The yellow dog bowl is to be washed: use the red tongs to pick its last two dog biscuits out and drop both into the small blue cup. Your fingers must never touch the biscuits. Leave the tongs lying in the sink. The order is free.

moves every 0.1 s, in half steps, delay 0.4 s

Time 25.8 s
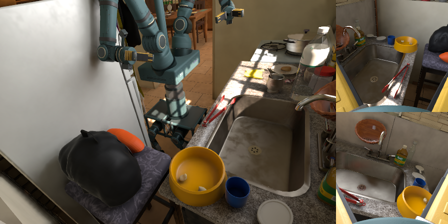C536 R468557420590507457464459416087e449482479 L574550515479508402403514522087e548483605

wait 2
R504502496502500500500
R511506489506500500500
R518510481510502501500
R524514476514504501500
R532516473518504501500
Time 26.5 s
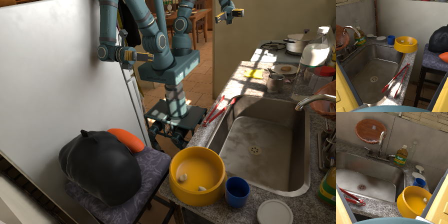C536 R468557420590507457464459416087e449482479 L574550515479507402403514522087e548483605

R541518467522504504500
R549522462526506504500
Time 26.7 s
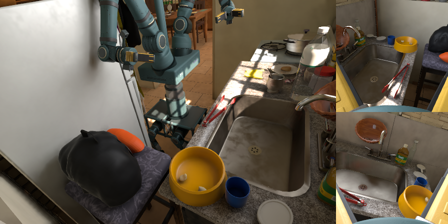C536 R470558418590509457463462415087e449482478 L574550515479507402403514522087e548483605

R553524460528510502500
R559524461532512501500
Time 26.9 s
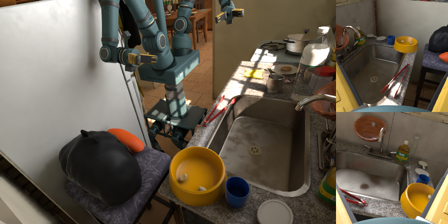C536 R473560415589512457462468413087e449482477 L574550515479507402403514522087e548483605

R566524457536514501500
R566526457538518501500
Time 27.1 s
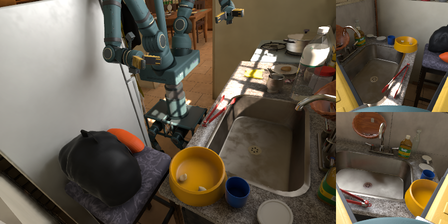C536 R479562410588518457461476411087e449483476 L574550515479507402403514522087e548483605

R568530457540522501500
R563532461542524501500
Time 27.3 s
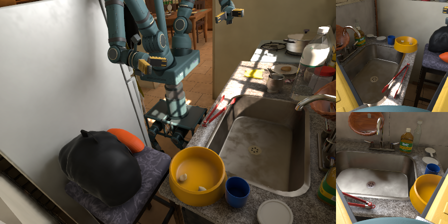C536 R485565406586523455457486411087e450483474 L574550515479507402403514522087e548483605

R559536463544530502500e498514474
R551544464546534502500
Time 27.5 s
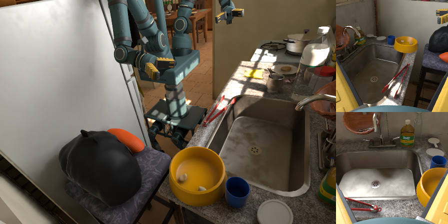C536 R492567401584530454452499412087e450484472 L574550515479507402403514522087e548483605

R543552463552540500500
R537556469552540500500
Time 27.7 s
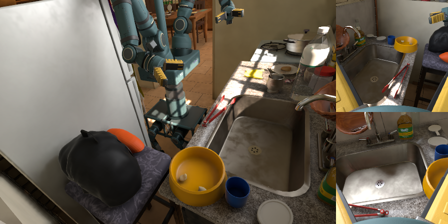C536 R499571397580537452445512418087e451485470 L574550515479508402403514522087e548483605

R530562476552542502500e496530455
R525564486554544504500e494536453
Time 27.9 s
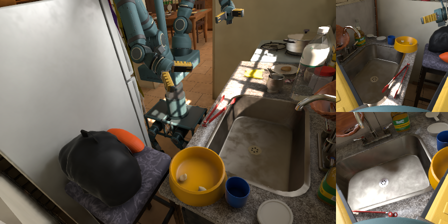C536 R505576393573546450435525428087e450487466 L574550515479507402403514522087e548483605

R518564495554542506500e498536456
R519564508556542506500
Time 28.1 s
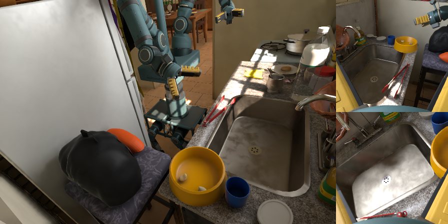C536 R509582389566555450426538445087e451490461 L574550515479508402403514522087e548483605

R521558518554540506500
R522554526554538508500
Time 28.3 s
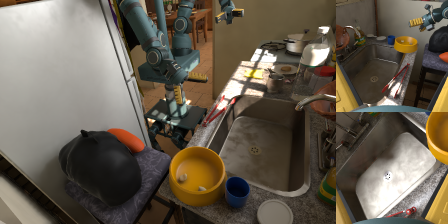C536 R512589387557566452418546466087e450494456 L574550515479508402403514522087e548483605

R521546534551534510500e501540460
R521540540549532510500e499542462
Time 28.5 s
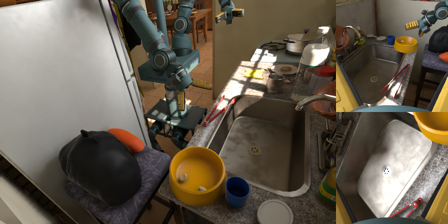C536 R514596388549577458414549490087e450498451 L574550515479508402403514522087e548483605

R519532542545528510500e503538466
R520526546545526512500e507536468
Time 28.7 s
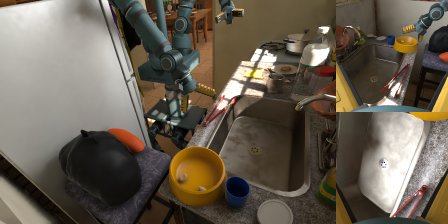C536 R517602390542585468413547512087e451502447 L574550515479507402403514522087e548483605

R518520546541522511500e508532473
R517514543535518511500e508530477
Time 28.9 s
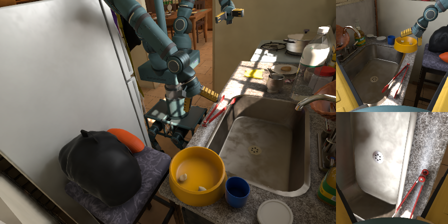C536 R519606395535592480414540531087e450506443 L574550515479508402403514522087e548483605

R515508539531516511500e506528480
R513504535529512510500e505524482
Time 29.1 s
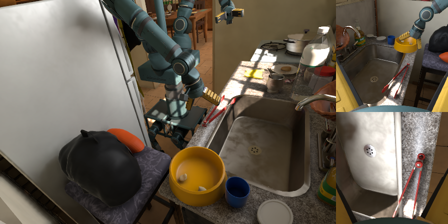C536 R521609400530595493416529546087e451510439 L574550515479507402403514522087e548483605

R510502529523510508500e505520484
R508500523518506505500e503516490
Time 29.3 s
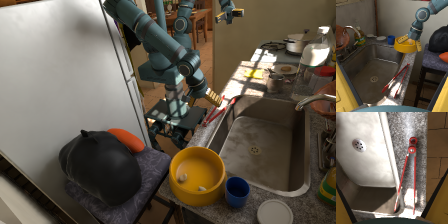C536 R523611404526596504419519556087e452513437 L574550515479507402403514522087e548483605

R507500517514504505500e503512492
R503500508508502503500
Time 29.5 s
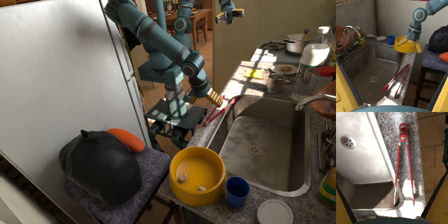C536 R525611408523596514422509561087e453516435 L574550515479507402403514522087e548483605

R502500502
hold
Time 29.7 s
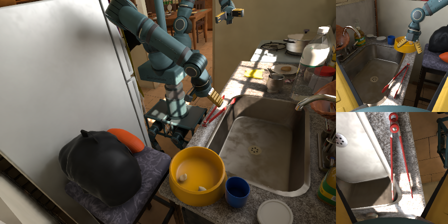C536 R526611411521596520423503564087e453518433 L574550515479507402403514522087e548483605

R500500502500500500500
hold
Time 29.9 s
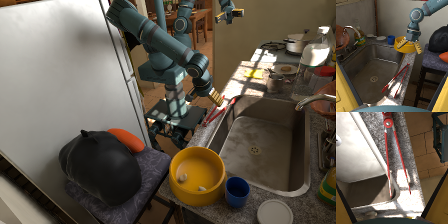C536 R526611412520595523424500565087e453519433 L574550515479507402403514522087e548483605

R500500500500500500471
R504510502
R509524509502500498500
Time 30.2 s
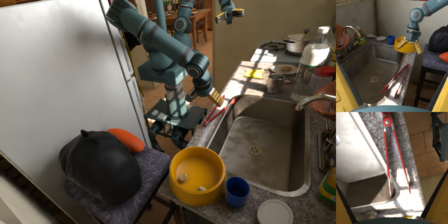C536 R526611412520595523424500565087e453519433 L574550515479507402403514522087e549483605

R516546519504500498500
R522564528504502496500
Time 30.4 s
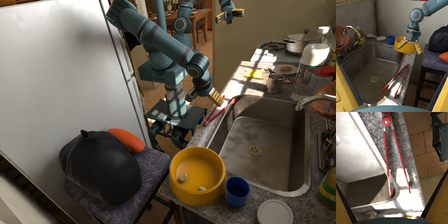C536 R526611412520595523424500565087e453519433 L574550515479507402403514522087e549483605

R529576532504500494500
R529578532504500496500
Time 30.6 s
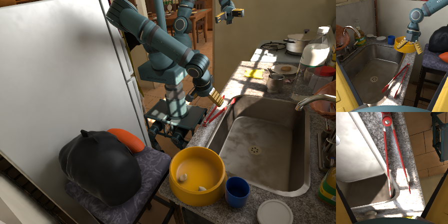C536 R527613413520595524424500565087e454520432 L574550515479507402403514522087e549483605

R524568528504500496500
R518556522
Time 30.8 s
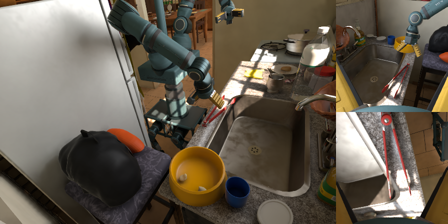C536 R529619415521594525424500565069e456524429 L574550515479507402403514522087e549483605

R513542515
R509534513
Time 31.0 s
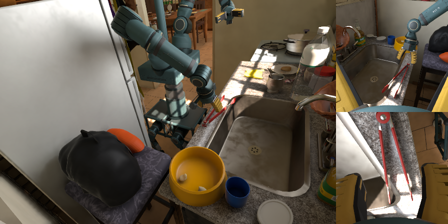C536 R532627419523593527424500565059e459530426 L574550515479508402403514522087e548483605

R505520506
R502508502
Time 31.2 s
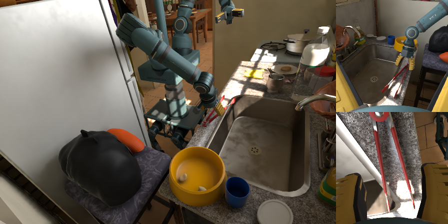C536 R535634422524593529424500565059e461535424 L574550515479508402403514522087e548483605

hold
hold
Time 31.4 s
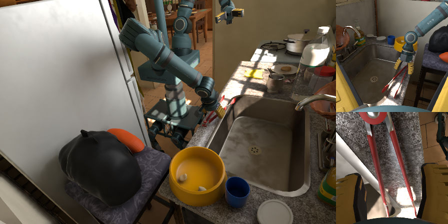C536 R536639423524593529424500565059e463537423 L574550515479508402403514522087e548483605

R500500500500500500460
R500500500500500500460
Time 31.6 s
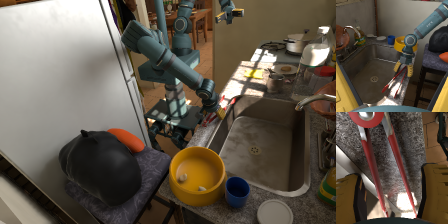C536 R536641424524593529424500565059e464538423 L574550515479508402403514522087e548483605

R500500500500500500460
R500500500500500500460
R500500500500500500490
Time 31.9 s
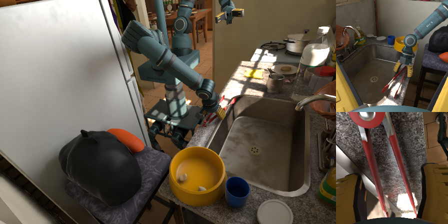C536 R536641424524593529424500565059e464538423 L574550515479507402403514522087e549483605

R500498500500500500490
R500498500500500500492
